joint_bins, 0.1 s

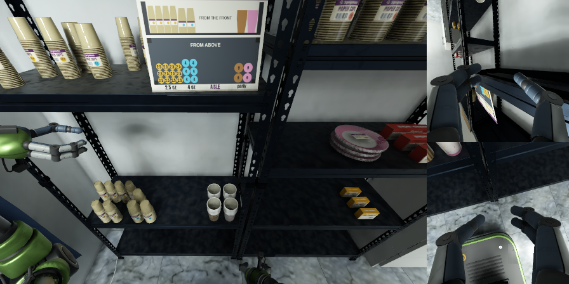R joints -3 -41 127 39 -54 76, 332 -172 647, 52 -12 -84, -18 -98 3, 44, tips 0 -31 145, 12 30 146, -12 31 146. L joints 53 40 133 64 -97 -114, 475 375 1219, 58 -75 -33, 81 57 13, 56, tips 0 37 145, 12 -36 147, -12 -36 146. Torso joints 467. Base. Head 0 38. Camera 118 1 1486, 79 0 -62, 0 -100 0

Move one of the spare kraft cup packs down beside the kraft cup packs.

128 128 128 128 128 128 90 128 128 128 128 128 128 128 128 128 128 128 128 128 128 128 114 128 128 128 128 128 128 128 128 128 135 128 128 128 128 128
